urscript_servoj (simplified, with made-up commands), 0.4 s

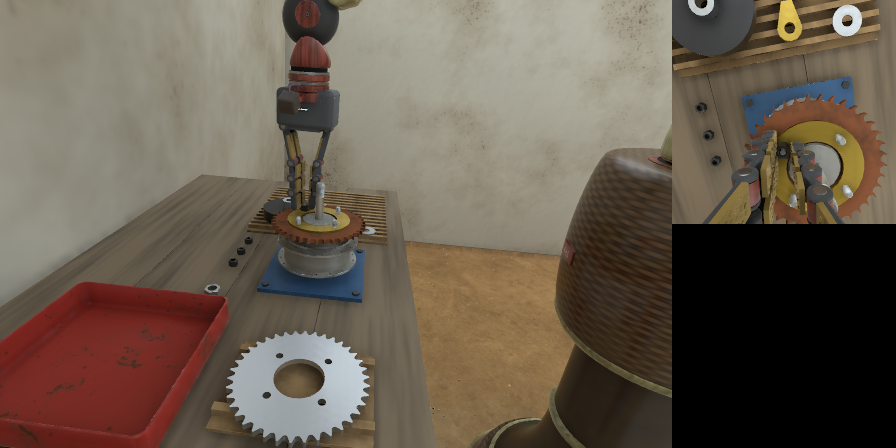R joints -13 34 28 74 0 44 100, 679 151 129, 0 0 -100, -100 -4 0, 13. Torso joints 290. Camera 465 744 356, 23 -89 -40, -96 -28 6
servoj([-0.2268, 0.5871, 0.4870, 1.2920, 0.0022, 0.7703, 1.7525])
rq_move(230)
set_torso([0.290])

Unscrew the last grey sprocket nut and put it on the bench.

servoj([-0.2250, 0.5876, 0.4876, 1.2896, -0.0001, 0.7730, 0.7754])
rq_move(237)
